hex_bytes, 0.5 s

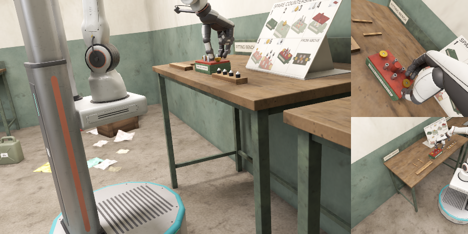R 170 118 1312, 1 100 1, 77 -2 63, 42, tips 21 34 176, 33 98 178, 8 98 178, -14 57 94, -30 55 84. Base. Camera 1058, -3 28 96, 99 11 0

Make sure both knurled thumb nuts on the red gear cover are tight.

7FA7F784A800800800CE38108AB7E37F779C7EC7FF7AD7ED7FE80E7D58098137D1800800800
